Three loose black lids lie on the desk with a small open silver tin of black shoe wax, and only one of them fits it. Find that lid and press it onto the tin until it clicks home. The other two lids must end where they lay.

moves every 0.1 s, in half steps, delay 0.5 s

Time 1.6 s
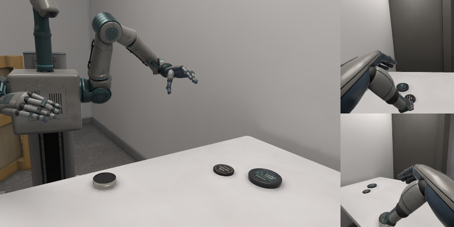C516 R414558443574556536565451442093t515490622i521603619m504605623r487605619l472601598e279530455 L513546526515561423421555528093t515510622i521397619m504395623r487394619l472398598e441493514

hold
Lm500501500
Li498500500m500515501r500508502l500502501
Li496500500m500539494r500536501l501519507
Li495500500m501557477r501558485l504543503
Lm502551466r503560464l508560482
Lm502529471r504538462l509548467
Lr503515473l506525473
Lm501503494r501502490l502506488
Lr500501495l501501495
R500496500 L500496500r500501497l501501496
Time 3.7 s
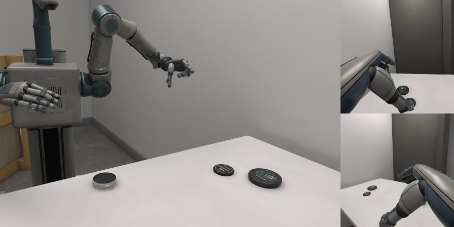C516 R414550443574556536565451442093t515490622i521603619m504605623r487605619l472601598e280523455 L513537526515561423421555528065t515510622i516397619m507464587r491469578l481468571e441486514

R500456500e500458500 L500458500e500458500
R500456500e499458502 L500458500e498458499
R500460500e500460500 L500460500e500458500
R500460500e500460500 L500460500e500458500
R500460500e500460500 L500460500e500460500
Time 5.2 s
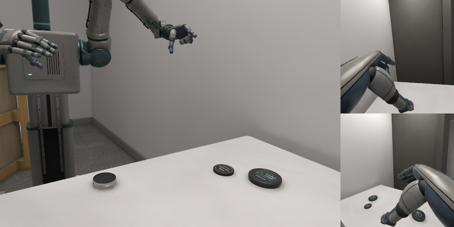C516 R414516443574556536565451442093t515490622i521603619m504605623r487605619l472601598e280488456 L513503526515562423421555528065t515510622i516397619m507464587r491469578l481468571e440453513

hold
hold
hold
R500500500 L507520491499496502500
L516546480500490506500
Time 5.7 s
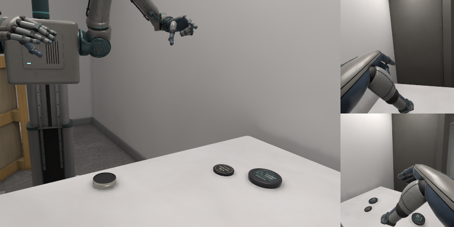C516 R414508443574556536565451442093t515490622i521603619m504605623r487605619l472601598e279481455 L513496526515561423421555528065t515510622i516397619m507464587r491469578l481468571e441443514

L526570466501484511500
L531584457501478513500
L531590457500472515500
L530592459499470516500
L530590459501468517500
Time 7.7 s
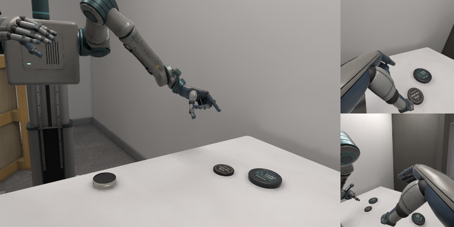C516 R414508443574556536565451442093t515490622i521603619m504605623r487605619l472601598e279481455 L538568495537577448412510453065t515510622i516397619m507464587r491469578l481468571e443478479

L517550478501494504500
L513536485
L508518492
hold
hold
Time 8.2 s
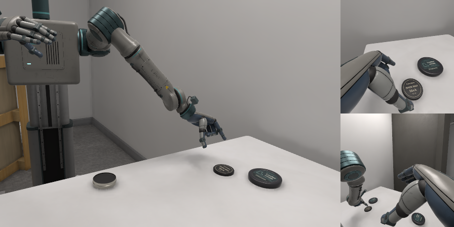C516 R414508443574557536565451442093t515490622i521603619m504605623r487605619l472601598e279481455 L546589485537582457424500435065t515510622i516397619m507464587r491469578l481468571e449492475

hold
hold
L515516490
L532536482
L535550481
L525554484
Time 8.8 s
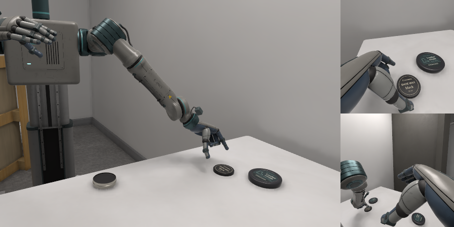C516 R414508443574556536565451442093t515490622i521603619m504605623r487605619l472601598e279481455 L548598482537583458426499432065t515510622i516397619m507464587r491469578l481468571e451500475

L513548489
L505538495
L502530499
L500522500
L499520498
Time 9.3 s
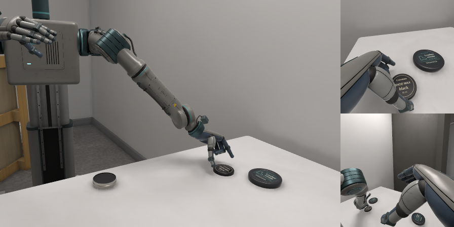C516 R414508443574556536565451442093t515490622i521603619m504605623r487605619l472601598e279481455 L554606478537583458426499433065t515510622i516397619m507464587r491469578l481468571e454508476

Lt495498500
Lt493497500
Lt492497500
Lt493491501i499506502
Lt494485500i499512503
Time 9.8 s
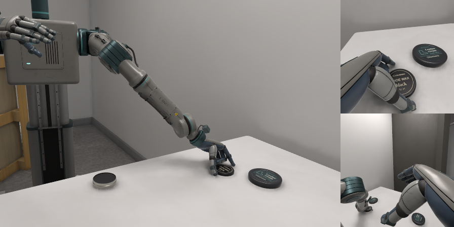C516 R414508443575556536565451442093t515490622i521603619m504605623r487605619l472601598e279481455 L556613477537582457426498433066t520512622i516397619m507464587r491469578l481468571e456517477

Lt495485500
hold
Lt494487500
Lt494487500
hold
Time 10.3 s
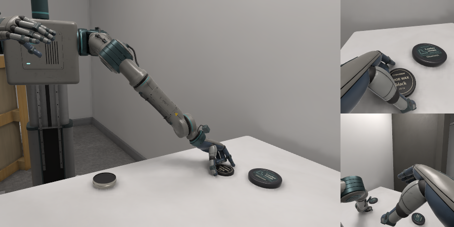C516 R413508443575556536565451442093t515490622i521603619m504605623r487605619l472601598e279481455 L555613477536582456426497433065t520511622i516397619m507464587r491469578l481468571e457516478

Lt493488500
hold
Lt493496501i499499500m500500499
Lt494494501i500502501m500502496r500501496l502501497
L503512503t494493501m500502496l502501496
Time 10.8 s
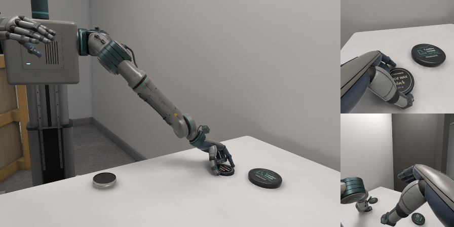C516 R413508443575556536565451442093t515490622i521603619m504605623r487605619l472601598e279481455 L556613477537582457426498433051t522499622i516401620m507464587r491469578l481468571e456517477

L503508503t493492501i499503501m500502496r500501496
L503498503t493491500i499504501m500502496r500501496l502501496
L499486502t494490500m500502496r500501496l502500496
L493470502t496492500i500503501m500501496r500501496
L482456499t501494500i500504501r500501496l501500498
L457448496500506500500m500500497l500500498e467446484
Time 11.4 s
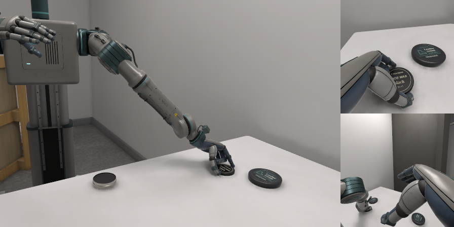C516 R414508443575556536565451442093t515490622i521603619m504605623r487605619l472601598e279481455 L556613477537582457426498433049t522498622i517402620m507465584r491470575l482469568e456517477

L435450496500514500500r500500497
L416458495498520499500i499504501m500500498
L404468494498522499500
L398476494498524499500
L398484494498528499500e455454498
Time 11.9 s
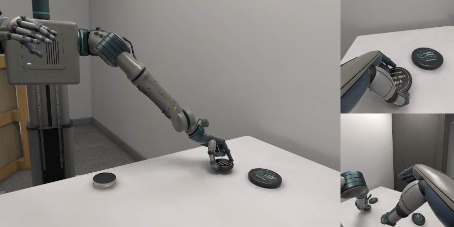C516 R414508443574556536565451442093t515490622i521603619m504605623r487605619l472601598e279481455 L553606477537583458426499433042t517492622i516404621m507467578r492471571l483469562e454511476

L396488493498530499500e473446507
L398492492498530501500e483448510
L398496492498530501500e488454511
L397498490498530499500e496458513
L395500489498532499500e503464513
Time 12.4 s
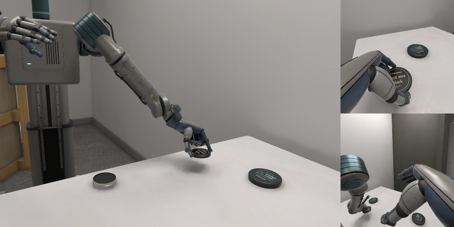C516 R414508443574556536565451442093t515490622i521603619m504605623r487605619l472601598e279481455 L528596475528582451414499449042t517492622i515404621m507467576r492471569l483469561e439497472

L393502488498532501500e509470513
L396504487496530501500e514478510
L396508485496528501500e518486509
L397512483498528499500e523494507
L399514482498526499500e526502503
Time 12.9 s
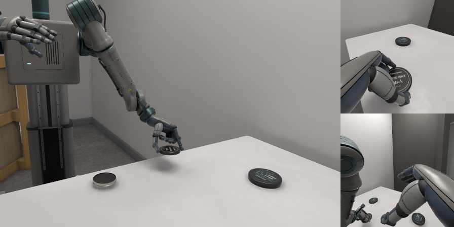C516 R414508443574556536565451442093t515490622i521603619m504605623r487605619l472601598e279481455 L503594474516582444404499471041t517492622i515404621m507467576r492471569l483469561e433484474

L412516481498520501500e527510501
L427520479498516501500e525518499
L452520480498512501500e514520494
L470520481
L487512488500504500500
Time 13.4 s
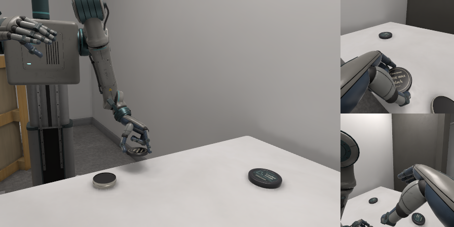C516 R414508443574556536565451442093t515490622i521603619m504605623r487605619l472601598e279481455 L475595470500581441400499498041t517492622i515404621m507467576r492471569l483469561e435479476

L495504496
hold
hold
L495504482
L488510463501500502500
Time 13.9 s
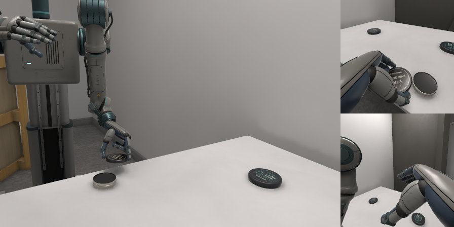C516 R414508443574556536565451442093t515490622i521603619m504605623r487605619l472601598e279481455 L458600465492580440401499511041t517492622i515404621m507467576r492471569l483469561e439483475

L481512449
L479514442
L485518444498500501500
L493520452494500500500
L496514463
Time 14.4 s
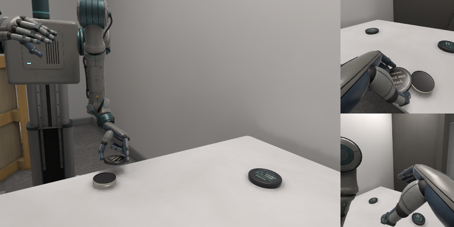C516 R414508443574556536565451442093t515490622i521603619m504605623r487605619l472601598e279481455 L456601462491580441401499512041t517492622i515404621m507467576r492471569l483469561e439483475

L497508474498500501500
L497504482
L497502487
L500502492
L501502496502500499500
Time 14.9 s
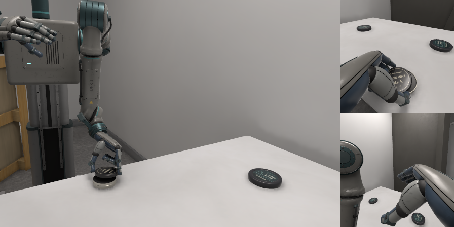C516 R414508443574556536565451442093t515490622i521603619m504605623r487605619l472601598e279481455 L452606448491578439401498512041t517492622i515404621m507467576r492471569l483469561e439486474

L501502496506500500500
L499504496508500500500
L499504498511500499500
L499504498511500499500
L499504498511500499500
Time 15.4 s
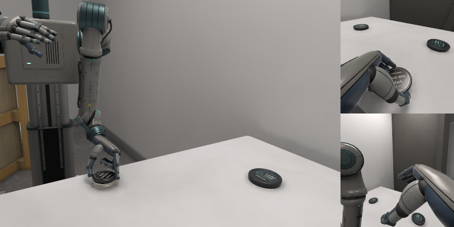C516 R414508443574556536565451442093t515490622i521603619m504605623r487605619l472601598e279481455 L452607444490578438401497512041t517492622i515404621m507467576r492471569l483469561e439487474

L500506500509500498500
L500504500506500500500
hold
hold
L500500500t501496500i500503501r500500498
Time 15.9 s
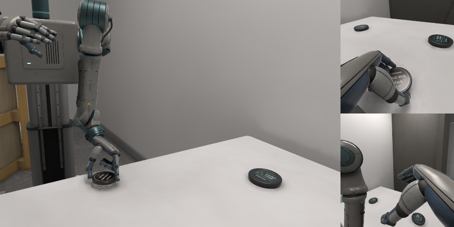C516 R414508443574556536565451442093t515490622i521603619m504605623r487605619l472601598e279481455 L451608444491583444401497512041t517492622i515404621m507467576r492471569l483469561e440486474

L500498500t500499500i500501500r500500499
L500494500t500501500i500499500r500500501
L501490498t500503500i500497499r500500501
L501482498503500503500t500505500i500495498
L500474500508502508500t499513500i501494498m500499505r500499503l500500502
L487468501513502514500t498512500i501497499m500498508l499499505
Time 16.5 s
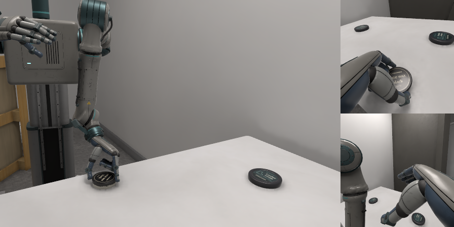C516 R414508443574556536565451442093t515490622i521603619m504605623r487605619l472601598e279481455 L451608444491585449401497512042t518492622i515404621m507467576r492471569l483469561e440485475

L473468501517502519500t498509500m500497508r500500504
L462474502519502522500i500501500m500498505r499500504l500499507e508452529
L458484501519502522500m500498503r499499503l501500505
L471498500512502516500t499500499r500499502l500499504
L485510500506502508500r500499502l500499502
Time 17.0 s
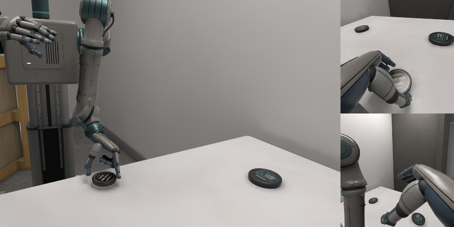C516 R414508443574556536565451442093t515490622i521603619m504605623r487605619l472601598e279481455 L451605444490586450401495512048t518497622i515400619m507467576r492471570l483469561e442480477

L496518501503502503500
L499522502t500501500
L499522502
L498522501m500500501
L495526505
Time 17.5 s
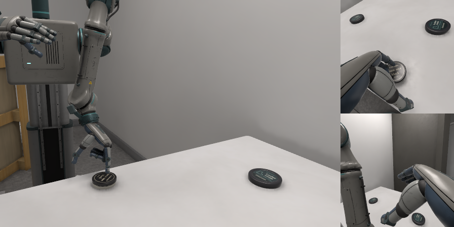C516 R414508443574556536565451442093t515490622i521603619m504605623r487605619l472601598e279481455 L442599445474589464404476512061t516508622i516398619m507464586r491470576l482469569e444470483

L497530503
L498530501
hold
hold
Li496501500
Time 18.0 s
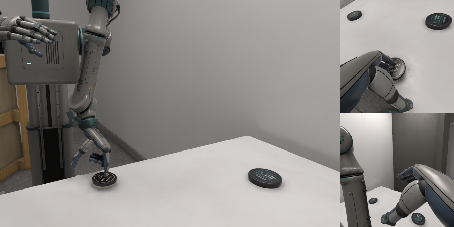C516 R414508443574556536565451442093t515490622i521603619m504605623r487605619l472601598e279481455 L441604445473590465404475512062t515508622i516398619m507464586r491469578l482468570e445474481

L499524498t500502500i496499499
L501514496i495500499
L504502495i495501499
L504490495i494503500
L503478497i496504501
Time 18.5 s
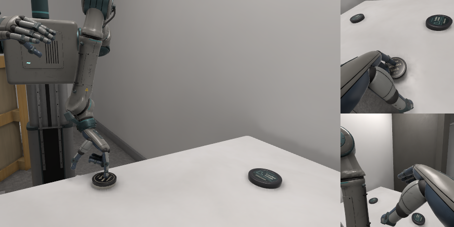C516 R413508444575556536565451442093t515490622i521603619m504605623r487605619l472601598e279481455 L441604446477590464403480512062t515508622i519398619m507464587r491469578l482468570e442475479

L501466498499500504500i499502501
L500464500496500499500i502497500
L510478501490498491500
L525496501482498482500i502496499
L541516501477498479500
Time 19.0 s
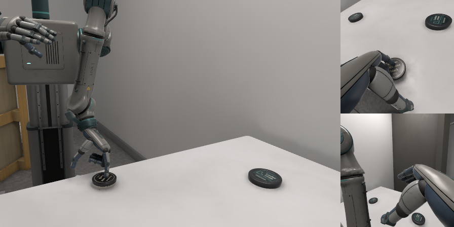C516 R414509443574556536565451442093t515490622i521603619m504605623r487605619l472601598e279481455 L441604445474590466404477512063t515510622i514399618m507464587r491469578l482468570e444473481

L551530502477498477500
L541532501481498480500
L527530501483498485500
L513530499490498491500
L504532499
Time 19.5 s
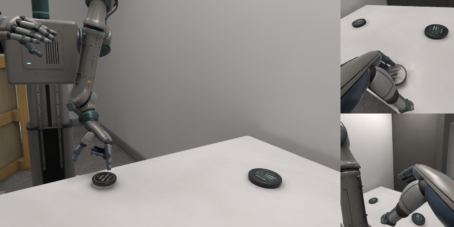C516 R414508443574556536565451442093t515490622i521603619m504605623r487605619l472601598e279481455 L444597445479589459402483513064t515510622i515397619m507464587r491469578l482468570e443469483

L500524500
L500516500
hold
hold
hold
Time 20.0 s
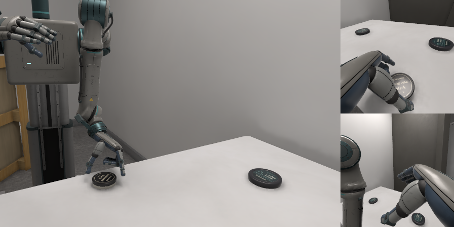C516 R414508443574556536565451442093t515490622i521603619m504605623r487605619l472601598e279481455 L454605444493583445401500513065t515510622i515396618m507464587r491469578l482468570e440483475

Lt500487500i500511503
hold
Lt500489500
Lt500504500i500504501
Lt500506500i500504501
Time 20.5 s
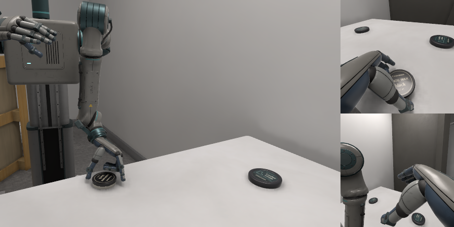C516 R414508443574556536565451442093t515490622i521603619m504605623r487605619l472601598e279481455 L454609444493583445401500512065t515510622i515396618m507464587r491469578l482468570e440487474

Lt500499500i500512502
Lt500490500i500516502m500501498r500500498l501500499
Li500514501m500502496r500501496l502501496
Lm500502496r500501496
Lm500502496r500501496l501501496
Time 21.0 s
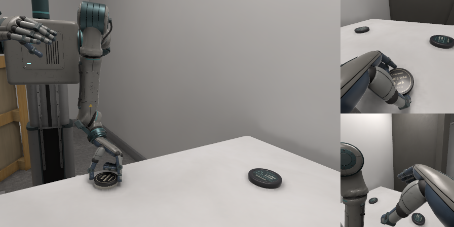C516 R414508443574556536565451442093t515490622i521603619m504605623r487605619l472601598e279481455 L454609444493583445401500512050t515501622i515407621m507464587r491469578l482468570e440487474

Lm500502496r500501496l501500497
Lm500502496r500501496l501500497
L500496500m500501496r500501496l501500497
L500490500
L500484500
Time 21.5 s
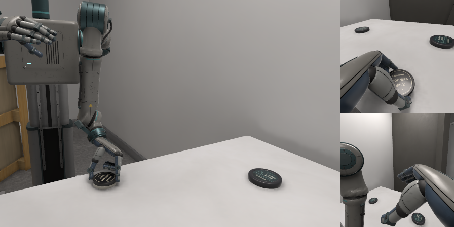C516 R414508443574556536565451442093t515490622i521603619m504605623r487605619l472601598e279481455 L454609444493583445401500512046t515501622i515414623m507465583r492470575l483469566e439487474

L500482500m500500498r500500497
L499484502
hold
L500498500
hold
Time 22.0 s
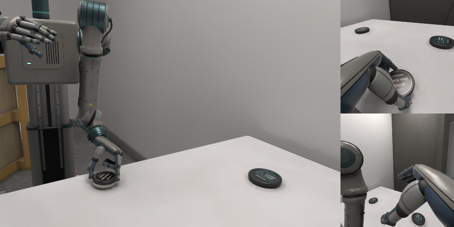C516 R414508443574556536565451442093t515490622i521603619m504605623r487605619l472601598e279481455 L454608444493583445401500513045t515501622i515414623m507467578r492471570l483469562e439486474

hold
L500510500
L500520500
L500522500
L500514500
hold
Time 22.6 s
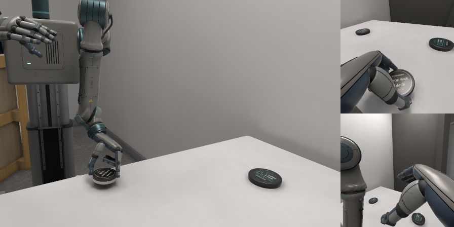C516 R414508443574556536565451442093t515490622i521603619m504605623r487605619l472601598e279481455 L454605444493583445401500512045t515501622i515414623m507467576r492471569l483469561e440483475

L500502500
hold
hold
Lt499493500i501510500
L500504500t499497500i500504500r500500499
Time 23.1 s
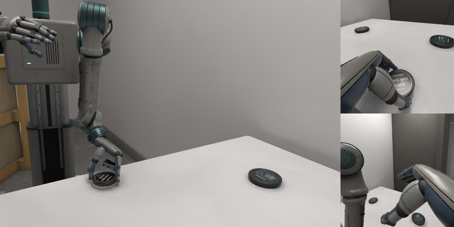C516 R414508443574556536565451442093t515490622i521603619m504605623r487605619l472601598e279481455 L454609444493583445401500512045t515501622i515414623m507467576r492471569l483469561e440487474

L500502500t500501500i500499500r500501500
L502498501t500503500i500497500r499500500
L502488501t500505500i500496500r500500499
L502478501t500509500i501483496m500499504r500499502l500500502e494476507
L505458504500498500500t500507500i501485496m500498507r500498505l499499506
L512442510502496501500m500497508r499498506l499499505
L528432518502496501500i500498499m500498506l499499504
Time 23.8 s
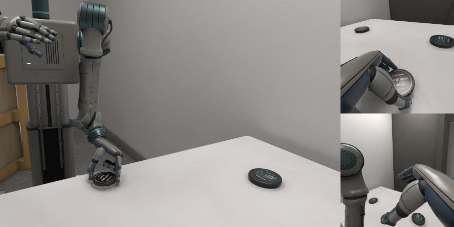C516 R414508443574556536565451442093t515490622i521603619m504605623r487605619l472601598e279481455 L454609444493583445401500513046t515501622i515412622m507467576r492471569l483469561e440488474

L544432529502496501500m499498504r500499503l500499502
L558440537502496501500t500499500r500499502l500499502
L565452543502494501500r500500502l500499504
L563468541502496499500m500500501
L556478537502496499500
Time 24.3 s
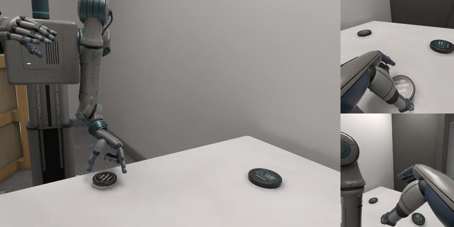C516 R414508443574556536565451442093t515490622i521603619m504605623r487605619l472601598e279481455 L455602445494583445401500511063t515510622i516397619m507466581r492470573l482469565e440478477

L544486529
L532490519
L518496511
hold
hold
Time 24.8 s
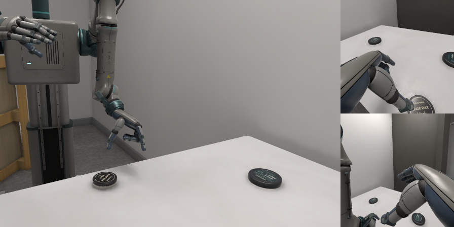C516 R414508443574556536565451442093t515490622i521603619m504605623r487605619l472601598e279481455 L470586455496584446400500507065t515510622i516397618m506464586r491469578l482467570e447463490

hold
hold
hold
hold
hold
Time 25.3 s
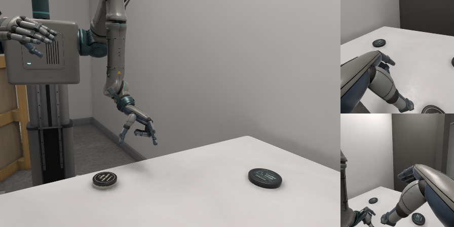C516 R414508443574556536565451442093t515490622i521603619m504605623r487605619l472601598e279481455 L477584460497585447400500506064t515510622i516397618m506464587r491469578l482467570e451461494

hold
hold
hold
hold
hold
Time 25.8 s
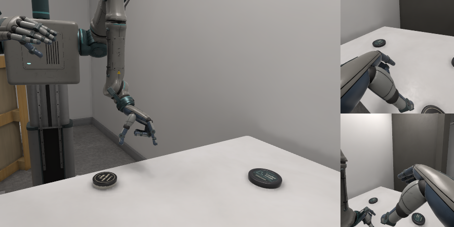C516 R414508443574556536565451442093t515490622i521603619m504605623r487605619l472601598e279481455 L477584460497585447400500506064t515510622i516397618m506464587r491469578l482467570e451461494

hold
hold
hold
hold
hold
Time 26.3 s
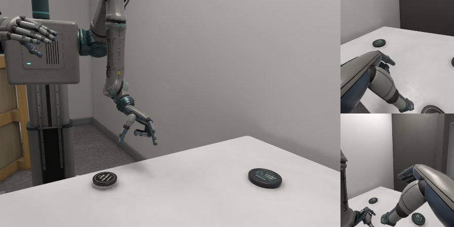C516 R414508443574556536565451442093t515490622i521603619m504605623r487605619l472601598e279481455 L477584460497585447400500506064t515510622i516397618m506464587r491469578l482467570e451461494

done
